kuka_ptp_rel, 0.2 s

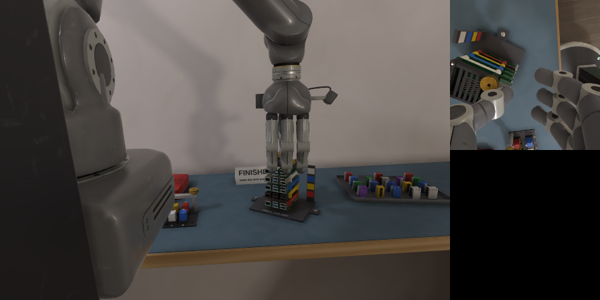R joints -8 28 -62 125 20 54 97, 356 -303 153, 0 -1 -100, -99 14 0, 31, tips 0 -28 176, 30 21 177, 0 26 178, -30 21 177. Torso joints 758. Base. Camera -194 -197 310, 97 5 -23, 5 -100 -4

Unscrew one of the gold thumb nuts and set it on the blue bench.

PTP_REL {A1 3.92, A2 1.58, A3 1.41, A4 -2.38, A5 0.42, A6 1.24, A7 -2.59}
GRIP(33.4)
SET_middle({middle_x 0.0, middle_y -0.2, middle_z 1.0})
